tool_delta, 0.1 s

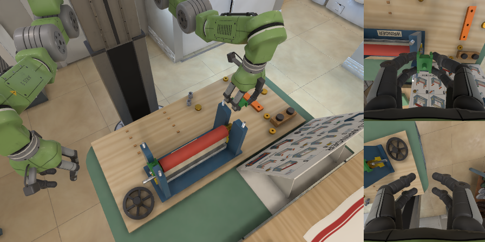R -323 537 196, 0 100 0, -94 0 -34, 33, tips 18 -25 147, 18 24 146, -18 24 147, -18 -24 146. L 171 557 441, -3 100 1, 85 2 53, 25, tips 19 21 145, 18 -20 145, -18 -21 145, -18 21 145. Base. Camera 800, -2 83 55, 100 3 0

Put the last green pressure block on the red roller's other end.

R500501500500500500499t500500500i500500500m500500500r500500500 L488472508500497500485t499470484i500542475m500542475r500458475 B500500500
